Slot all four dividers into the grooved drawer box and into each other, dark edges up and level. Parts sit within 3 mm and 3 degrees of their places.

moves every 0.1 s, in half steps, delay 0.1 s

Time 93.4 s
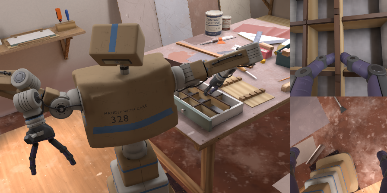C531 R410669429523590463403525501126t500426646i500574647e348608485 L576725621461587531582517555001t500509645i500491646e610636555

L501516504
L501516504
L503514503
L503514503
L503514503
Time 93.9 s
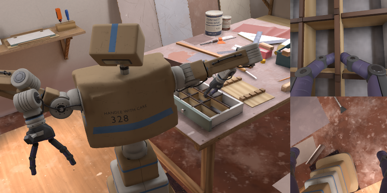C531 R410669429523590463403525501126t500426646i500574647e348608485 L576729621461587531582517555001t500509645i500491646e610637556

L503516503t500471482i500542467
L503514503
L503510503
hold
hold
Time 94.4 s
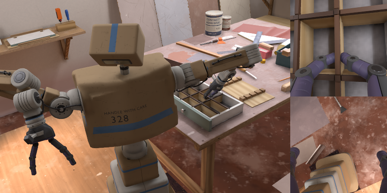C531 R410669429523590463403525501126t500426646i500574647e348608485 L576731621461587531582517555001t500509645i500492646e610638557

L503506503
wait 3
Lt500485492i500524486
Lt500501500i500501500
Lt500502500i500498500
Lt500504500i500496500
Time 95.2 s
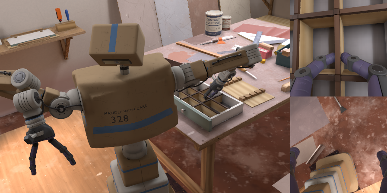C531 R410669428523590463403525501126t500426646i500574647e348608485 L576731621461587531582517555005t500512645i500490646e610638557

Lt500506500i500493500
Lt500507501i500492500
L501504504t500504501i500495501
Li500498500
L503496503
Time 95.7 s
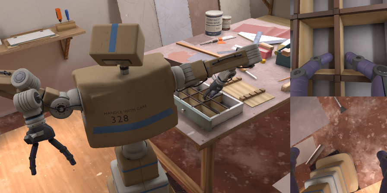C531 R410669429523590463403525501126t500426646i500574647e348608485 L576731621462587531582517555020t500518646i500482647e610638557

L503480503
L504460501
L507442496
L510432490
L515424484e493454438
